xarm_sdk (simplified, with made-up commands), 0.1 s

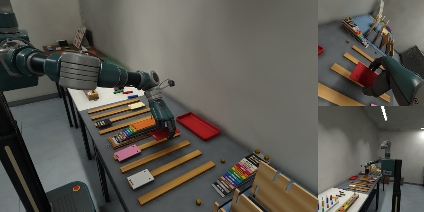R 500 -474 116, 0 -3 -100, -2 -100 3, 56, tips 15 10 125, 24 81 126, 6 81 125, -10 40 64, -21 39 58. Base. Camera 119 -1028 598, 47 75 -47, 85 -53 0
arm.set_servo_cartesian([499.9, -473.8, 116.3, 178.6, -0.3, -0.9])
arm.set_gripper_position(497)
arm.move_thumb(15.0, 9.8, 124.6)
arm.move_index(23.6, 80.8, 125.5)
arm.move_middle(6.2, 81.1, 125.3)
arm.move_ring(-9.8, 40.0, 63.9)
arm.move_little(-21.3, 39.4, 57.7)
base.move(0.0, 0.0, 0.0)

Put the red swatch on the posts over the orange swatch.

arm.set_servo_cartesian([486.3, -419.0, 115.2, 179.1, 0.0, -0.9])
arm.set_gripper_position(467)
arm.move_thumb(15.0, 12.6, 124.3)
arm.move_index(23.5, 79.9, 125.5)
arm.move_middle(5.9, 79.7, 125.2)
arm.move_ring(-9.8, 40.1, 64.3)
arm.move_little(-20.6, 39.4, 58.2)
